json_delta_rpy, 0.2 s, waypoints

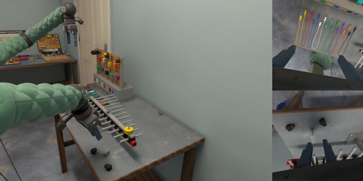R 644 -156 110, 32 22 -92, -56 83 0, 27. L 490 534 368, 0 0 -100, 47 -88 0, 110. Camera 673 -834 577, 17 91 -38, 98 -17 3

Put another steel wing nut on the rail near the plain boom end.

{"right": {"position": {"x": 13.6, "y": -8.5, "z": -34.8}, "rotation": {"roll": 1.6, "pitch": -2.5, "yaw": -4.5}}, "left": {"position": {"x": 0.6, "y": -0.5, "z": 0.3}, "rotation": {"roll": 0.0, "pitch": 0.0, "yaw": -0.1}}}
